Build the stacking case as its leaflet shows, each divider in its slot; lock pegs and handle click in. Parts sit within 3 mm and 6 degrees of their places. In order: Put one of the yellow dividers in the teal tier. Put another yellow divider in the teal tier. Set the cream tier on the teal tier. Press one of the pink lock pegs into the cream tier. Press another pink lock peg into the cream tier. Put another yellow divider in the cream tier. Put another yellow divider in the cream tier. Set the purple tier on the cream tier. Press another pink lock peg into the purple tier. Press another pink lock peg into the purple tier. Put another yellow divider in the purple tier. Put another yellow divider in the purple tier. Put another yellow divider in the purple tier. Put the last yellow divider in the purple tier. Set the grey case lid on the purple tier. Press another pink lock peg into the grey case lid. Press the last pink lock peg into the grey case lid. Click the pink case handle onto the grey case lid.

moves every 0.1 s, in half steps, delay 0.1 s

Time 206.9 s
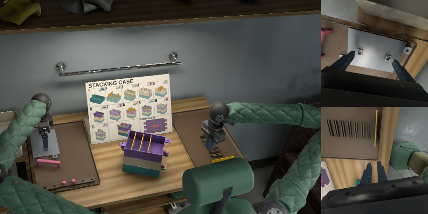C539 R592824589500600500555500417016e718763575 L398848607500600500467500595109e386779481

R582552529501530497500e555552460
R555556520501520497500
R530552510500510500500
R512538504500504500500
R506522500
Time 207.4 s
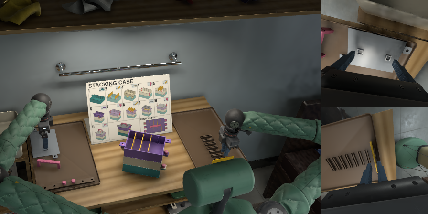C539 R611840596500600499533500406016e733778564 L399848607500600500467500595109e386779481

R501508497
hold
hold
hold
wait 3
R499498498
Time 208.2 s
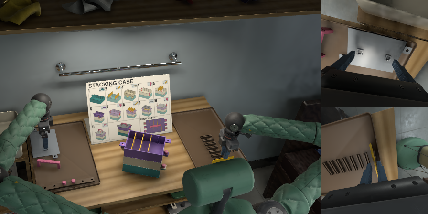C539 R611842596500600500533500406016e733779564 L399848607500600500467500595109e386779481

hold
hold
hold
R502508499500502500500
R501518497
R501526497
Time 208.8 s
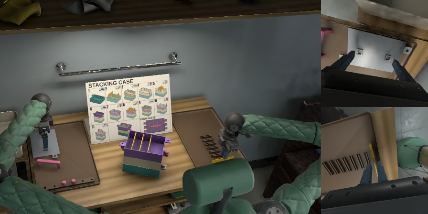C539 R611843596500600500532500405016e733779564 L399848607500600500467500595109e386779481

R501530497e492504512
R502524499e493498509
R502514499e493500509
R501504497
R501500497
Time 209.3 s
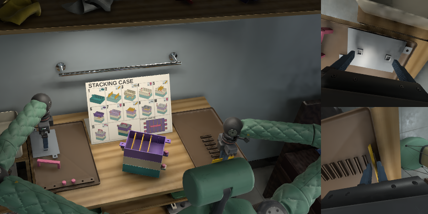C539 R611850596500600500532500405016e733780565 L399848607500600500467500595109e386779481

hold
R502498499502500499484
hold
hold
hold
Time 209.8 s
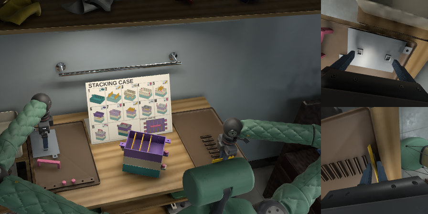C539 R611850596500600500532500405013e733780565 L399848607500600500467500595109e386778481

hold
hold
R499480498
R497460497
R483434496500494500500
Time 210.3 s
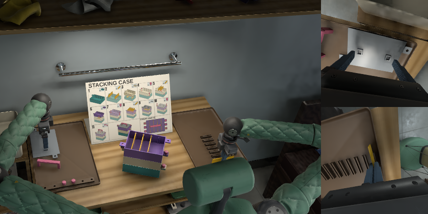C539 R611848596500600500532500405002e733780565 L399848607500600500467500595109e386778481

R463412493500484500500e465454526
R433412487500474500500e439438547
R407422482500464500500e411430564
R392436481498458501500e398434571
R386444481498456501500e390440570
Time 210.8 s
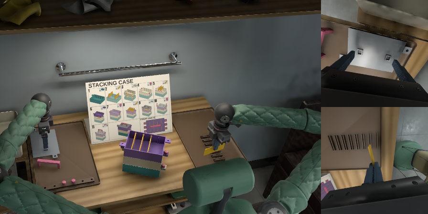C539 R594827593500600501553500415002e721767573 L398848607500600500467500595109e386778481

R385448479500456500500e382444566
R385448477501454502500e380450561
R385450479501454502500e381458554
R388452480499456503500e381468547
R387452479499456503500e374470541
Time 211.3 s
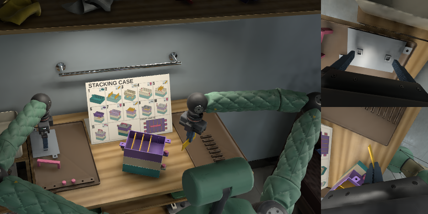C539 R562813588501600500584500445002e691750589 L398848607500600500467500595109e386778481

R388456480501456502500e377476538
R399470481501460502500e386488532
R413488484500466500500e402500529
R437510487500474500500e424510525
R463528493501484502500
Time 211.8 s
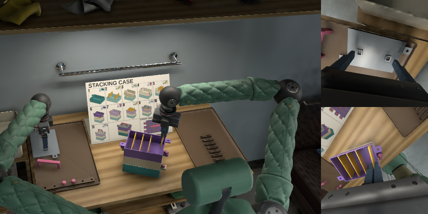C539 R533806584501600500598499480002e660744598 L398848607500600500467500595109e386778481

R486528497501492502500
R497520497
hold
hold
hold
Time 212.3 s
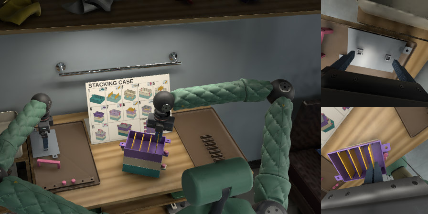C539 R529812583500600500599500485002e654746600 L398848607500600500467500595109e386778481

R504498499
hold
hold
hold
hold
hold
hold
R504496499
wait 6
R504500499
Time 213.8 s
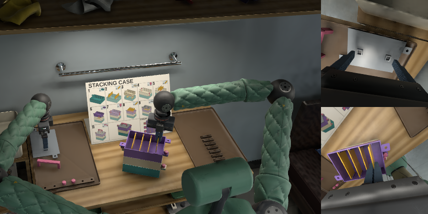C539 R530812583500600500599500485002e654746600 L398848607500600500467500595109e386778481

R504502499
R502502499
R502504499
R502504499
R503506497
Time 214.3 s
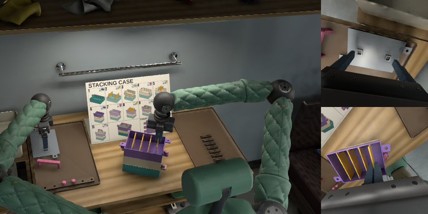C539 R530813583500600500599500485002e654747601 L398848607500600500467500595109e386778481

R503506497
R502506499
R502504499
R502506499
R504506499
